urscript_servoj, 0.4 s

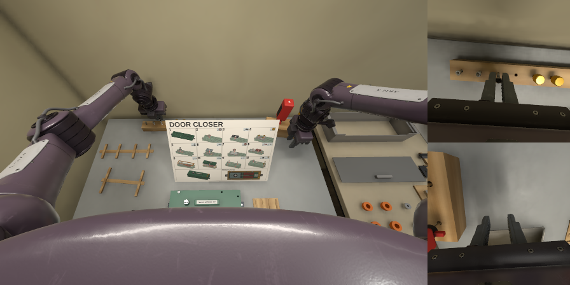R joints 90 50 -123 83 -56 4 34, 496 -338 121, 0 0 -100, -100 -1 0, 30. L joints 61 25 -68 37 -60 -22 90, 655 272 88, 21 0 -98, 1 -100 0, 10. Torso joints 925. Base. Head 0 60. Camera 125 -1 768, 49 0 -87, 0 -100 0
servoj([1.5655, 0.8721, -2.1554, 1.4530, -0.9836, 0.0621, 0.5875]) # right
rq_move(186) # right
servoj([1.0673, 0.4306, -1.1949, 0.6507, -1.0461, -0.3898, 1.5667]) # left
rq_move(232) # left
set_torso([0.925])
set_base([0.000, 0.000, 0.0000])
set_head([-0.0001, 1.0486])

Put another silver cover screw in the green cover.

servoj([1.5675, 0.8741, -2.1552, 1.4560, -0.9850, 0.0612, 0.5881]) # right
servoj([1.0883, 0.6418, -1.1838, 1.0930, -1.2329, -0.4103, 1.6794]) # left
rq_move(255) # left
set_head([-0.0005, 1.0473])
